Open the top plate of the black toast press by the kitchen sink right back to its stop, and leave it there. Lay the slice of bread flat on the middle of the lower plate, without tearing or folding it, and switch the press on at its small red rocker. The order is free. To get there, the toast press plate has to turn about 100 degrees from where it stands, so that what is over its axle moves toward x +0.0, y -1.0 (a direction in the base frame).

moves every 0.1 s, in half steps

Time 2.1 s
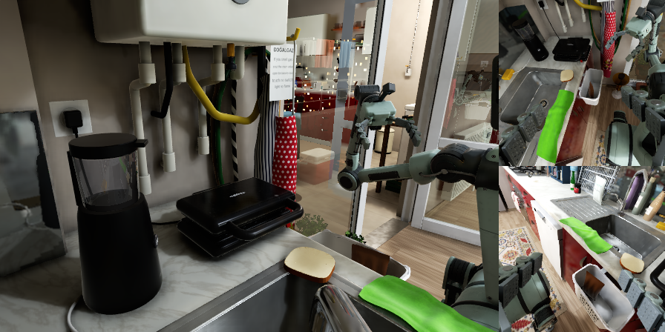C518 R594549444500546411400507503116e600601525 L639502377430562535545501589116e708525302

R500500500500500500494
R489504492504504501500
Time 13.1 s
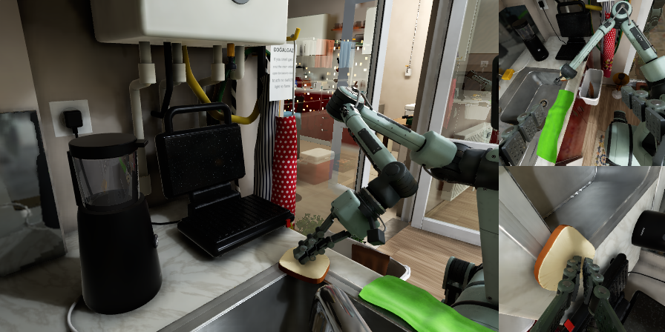C518 R531595393428569503431428503005e569527472 L639502377430562534545501589116e708525302

R467500496
R469500494
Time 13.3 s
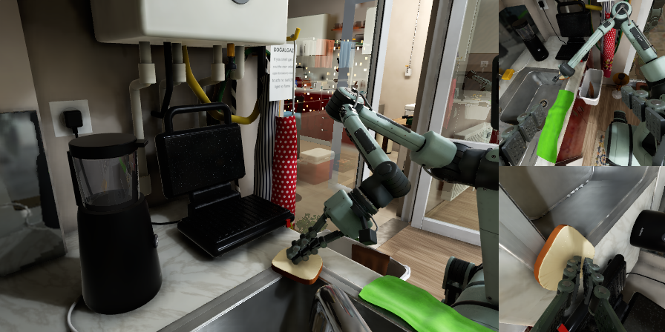C518 R526595392428570503430428503005e569527472 L639502377430562534545501589116e708525302

R470500490
R470500487
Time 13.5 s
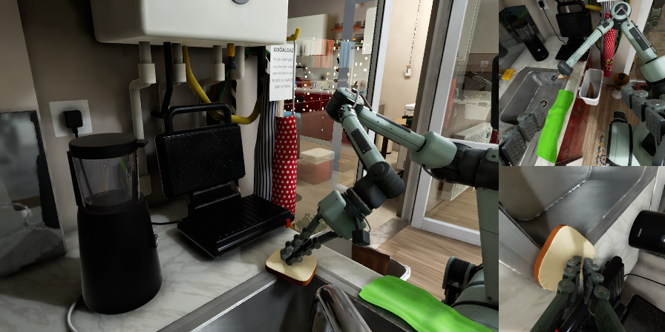C518 R523595391428570503430428503005e569527471 L639502377430562534545501589116e708525302

R470500484
R473500484
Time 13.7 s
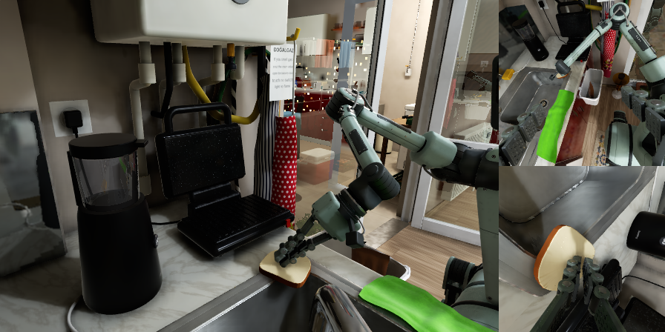C518 R519595390428570503430428503005e568528469 L639502377430562534545501589116e708525302

R484502490
hold
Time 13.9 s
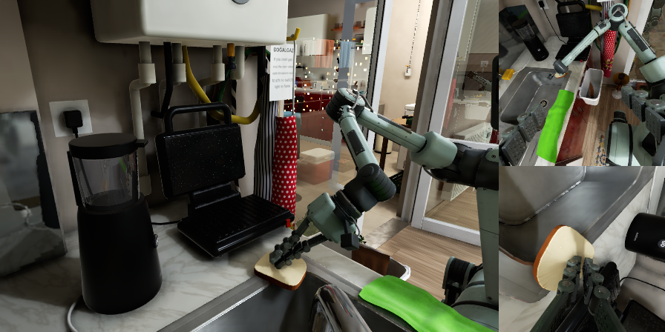C518 R517595388428570503430428503005e568528468 L638502377430562534545501589116e708525302

hold
hold
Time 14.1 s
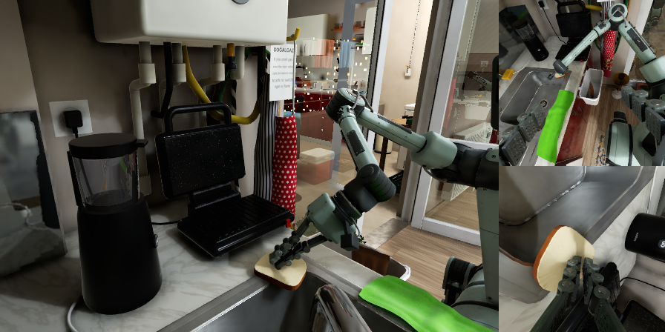C518 R517595388428570503431428503005e568528468 L639502377430562534545501589116e708525302

R487500490
R475500477e494508480
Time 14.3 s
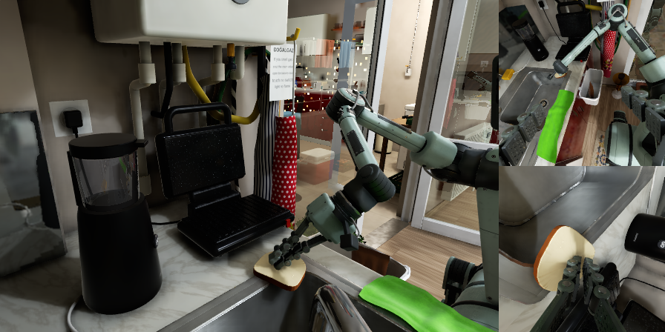C518 R516595388428569502431428503005e568528467 L639502377430562534545501589116e708525302

R470500473
R470500473
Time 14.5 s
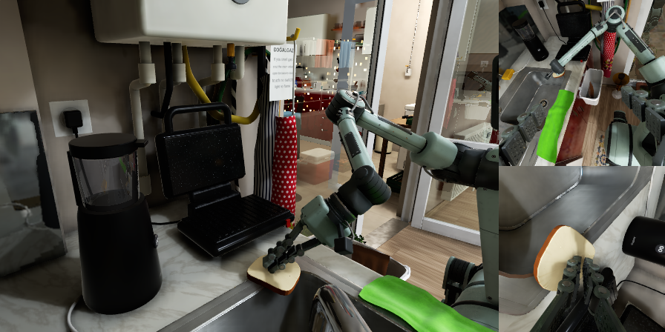C518 R513595385428570503430428503005e567529464 L638502377430562534545501589116e708525302

R469500475
R470498473
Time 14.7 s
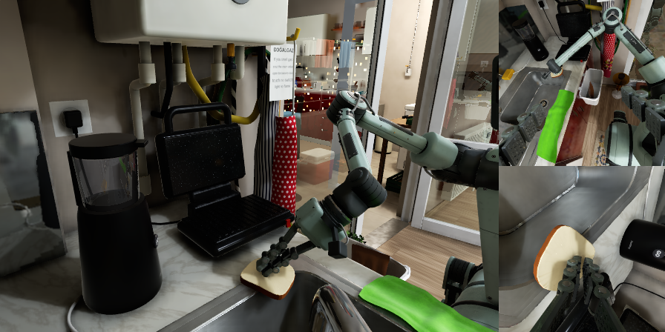C518 R510595382428570503430428503005e567529461 L639502377430562534545501589116e708525302

R473490476
R482480482499500501508
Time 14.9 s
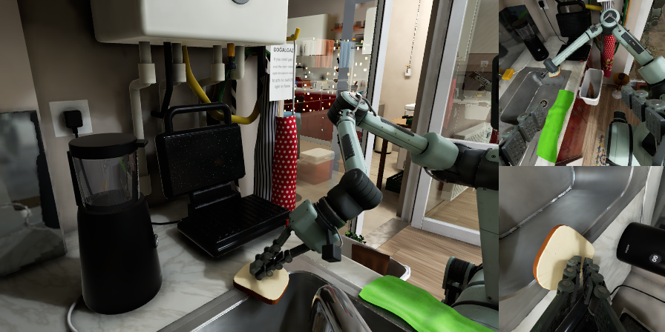C518 R507594379428570503430428503005e567529458 L638502377430562534545501589116e708525302

R501470490500500503500
R524464493500500506529e507486499
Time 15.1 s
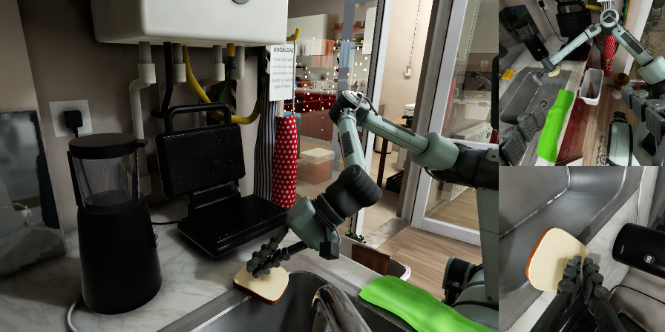C518 R506591378428569503431428503005e568528457 L638502377430562534545501589116e708525302

R548474489500502508500e507486496
R562490486501502513540
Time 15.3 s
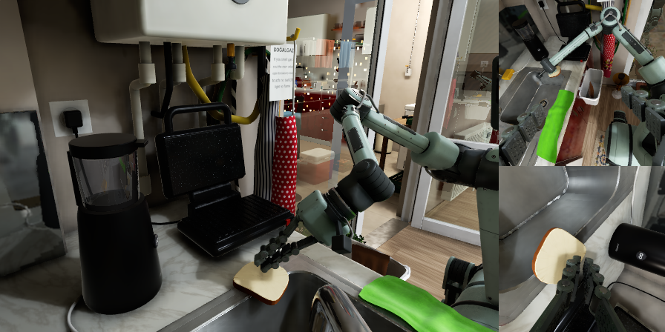C518 R511588377426567503433426503011e569526456 L639502377430562534545501589116e708525302

R564500487501502513540
R558504490501504513535e501502479
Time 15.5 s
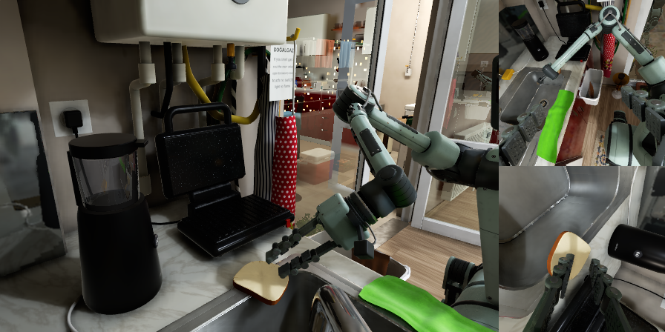C518 R519588375422563504437422503035e570524454 L638502377430562535545501589116e707525302

R540508494500504511500e492520483
R521512496500502508500e490522487
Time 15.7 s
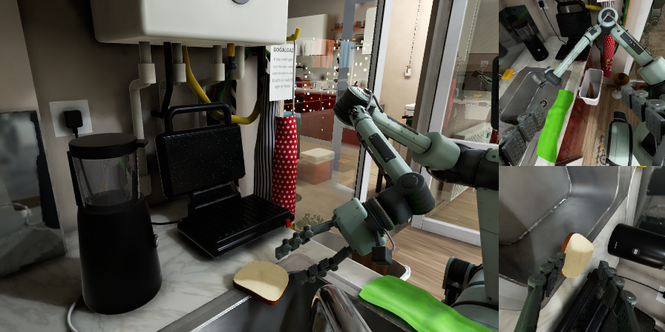C518 R524588374419559505441419504057e569526452 L639502377430562535545501589116e707525302

R508508500501502504500e494512494
hold
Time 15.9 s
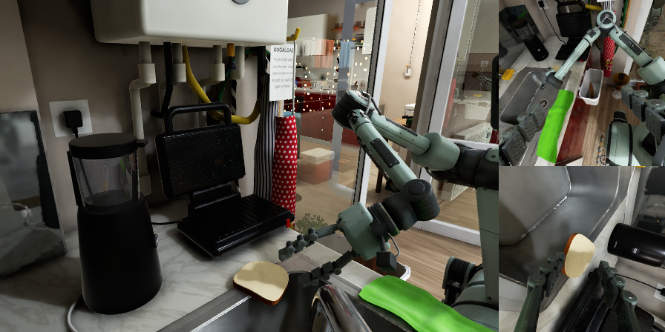C518 R525589374418557506443418504057e568528451 L638502377430562535545501589116e708525302

R500500500500500500500
hold
R499504501
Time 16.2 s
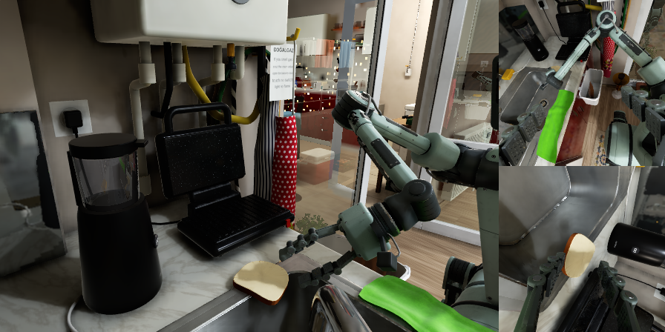C518 R525589374418557506443418504057e568528451 L639502377430562534545501589116e708525302

R496518504
R489536508
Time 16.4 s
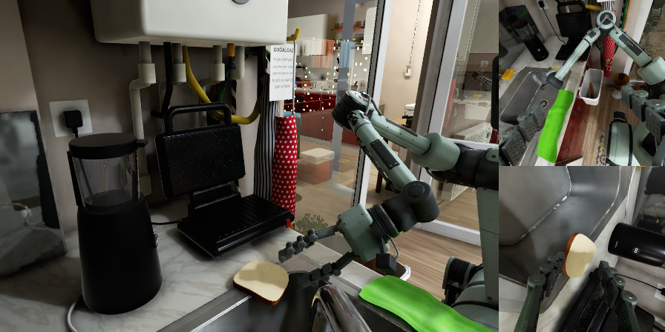C518 R524591375418557506443418504057e568528451 L639502377430562534545501589116e708525302

R479546510
R475544508500500500484
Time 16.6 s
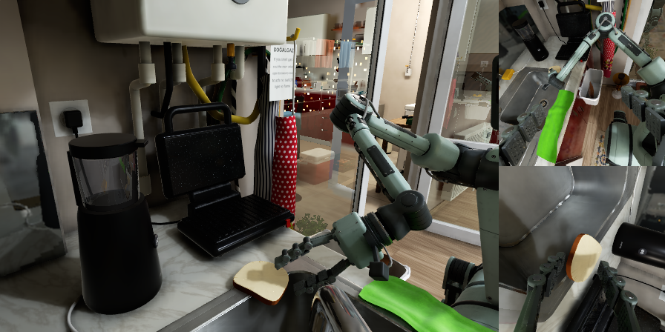C518 R522596376418557506443418504057e567531451 L638502377430562534545501589116e708525302

R477530506
R482516501500500500469
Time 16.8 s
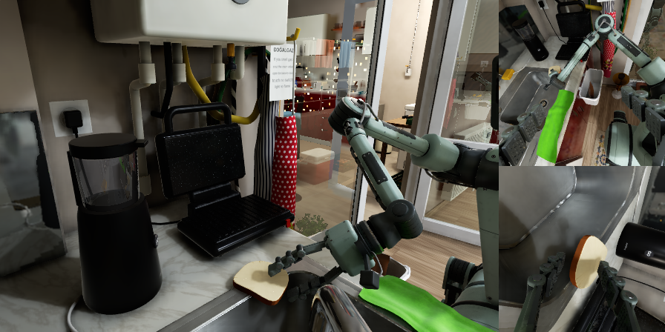C518 R519600376418557506443418504057e566532451 L638502377430562534545501589116e708525302

R490504501500500503500
R500496500500500506460e497506500
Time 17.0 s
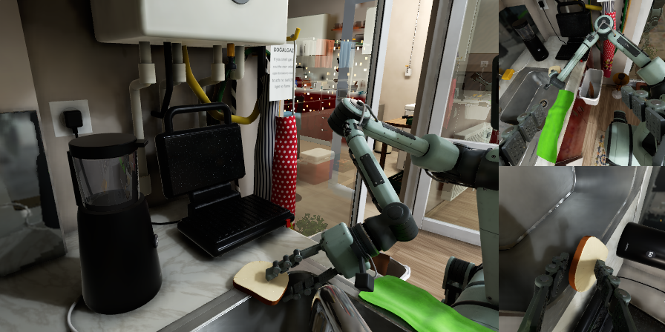C518 R518601376418557506444418504039e566533451 L638502377430562534545501589116e708525302

R504492499500500508500
R503494500500500508500
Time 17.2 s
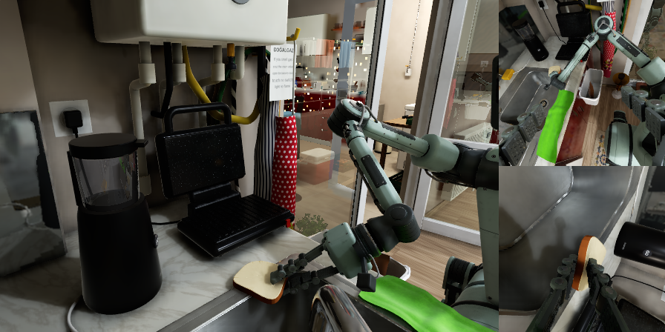C518 R518600376416554506446416504012e566533451 L638502377430562534545501589116e708525302

R503494500501500507497
R500494500501500507500
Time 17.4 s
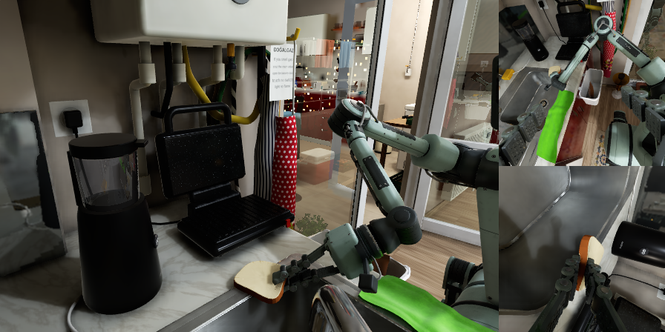C518 R519599376415552506449414504009e566533450 L638502377430562535545501589116e708525302

R500496500
hold
